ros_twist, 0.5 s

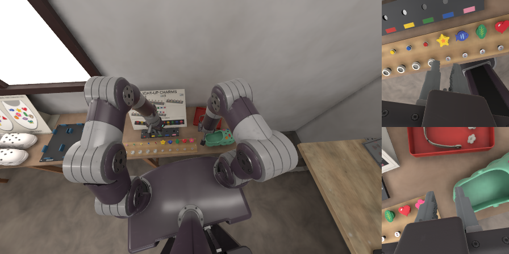R 366 -194 167, 40 -13 -91, -31 -95 0, 30. L 400 98 188, 0 0 -100, -55 -84 0, 18. Base. Head -13 61. Camera 6 -16 898, 47 -11 -87, -23 -97 0

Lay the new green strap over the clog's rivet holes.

right_twist: {linear: {x: 0.000, y: 0.001, z: 0.001}, angular: {x: 0.00, y: 0.00, z: 0.00}}
right_gripper: {position: 0.030}
left_twist: {linear: {x: 0.000, y: 0.002, z: 0.000}, angular: {x: 0.00, y: 0.00, z: 0.00}}
left_gripper: {position: 0.018}
cmd_vel: {linear: {x: 0.069, y: 0.299}, angular: {z: -0.138}}
head: {pan: 0.00, tilt: 0.00}
